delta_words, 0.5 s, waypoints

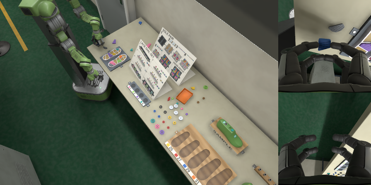R -475 1525 934, 15 98 -13, 63 0 77, 37, tips 18 -27 131, 18 26 131, -18 26 131, -18 -26 131. L -514 1531 1363, -12 98 -16, 80 0 -60, 25, tips 18 20 131, 18 -21 131, -18 -7 130, -18 6 130. Base. Camera 1593, -7 88 48, 100 8 0

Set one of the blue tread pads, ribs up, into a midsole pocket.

R right 0 close 1t500500500i500499500m500500500r500500500 L right 61 near 26 ccw 48 close 15t500496498i500506498m500502498r500498498
